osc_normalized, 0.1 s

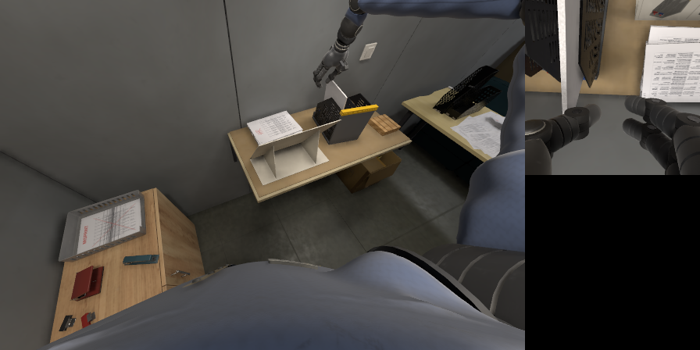R 1001 -407 1245, 31 3 -95, -25 97 -5, 26, tips 0 -25 176, 15 24 178, -15 24 178. Base. Head -5 56. Camera 128 -14 1730, 55 -5 -83, -9 -100 0

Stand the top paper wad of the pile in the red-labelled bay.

[0.039, 0.100, -0.144, 0.008, 0.065, 0.020, 0.66, 0.000, 0.000, 0.000, 0.000, 0.000, 0.000, 0.000, 0.000, 0.000, 0.000, 0.000, 0.000, 0.000, 0.000]
